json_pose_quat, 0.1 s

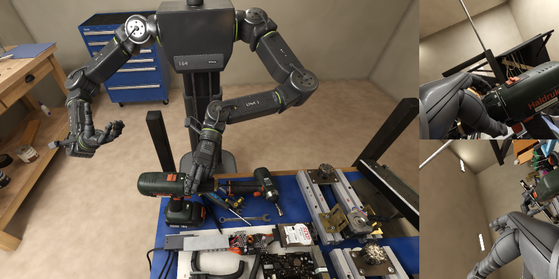R 490 -255 390, -19 37 91, 62 77 -18, 81, tips 13 -11 103, 17 89 104, 3 90 105, -11 90 102, -23 85 87. L 595 -29 230, 40 -34 -85, -89 5 -45, 66, tips 13 0 105, 20 -79 105, 5 -79 105, -8 -34 55, -18 -33 50. Camera 906 22 699, -71 0 -71, 4 100 -4
{"right": {"position": [0.490, -0.255, 0.390], "rotation": [0.927, -0.148, -0.153, -0.308], "gripper": 0.081, "thumb": [0.013, -0.011, 0.103], "index": [0.017, 0.089, 0.104], "middle": [0.003, 0.090, 0.105], "ring": [-0.011, 0.090, 0.102], "little": [-0.023, 0.085, 0.087]}, "left": {"position": [0.595, -0.029, 0.230], "rotation": [0.041, -0.633, 0.723, -0.273], "gripper": 0.066, "thumb": [0.013, 0.000, 0.105], "index": [0.020, -0.079, 0.105], "middle": [0.005, -0.079, 0.105], "ring": [-0.008, -0.034, 0.055], "little": [-0.018, -0.033, 0.050]}}

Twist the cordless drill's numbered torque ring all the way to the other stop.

{"right": {"thumb": [0.013, -0.010, 0.103], "index": [0.018, 0.089, 0.104], "little": [-0.023, 0.088, 0.086]}, "left": {"position": [0.591, -0.029, 0.227], "rotation": [0.171, -0.569, 0.697, -0.401], "thumb": [0.012, 0.000, 0.105], "ring": [-0.009, -0.034, 0.055]}}
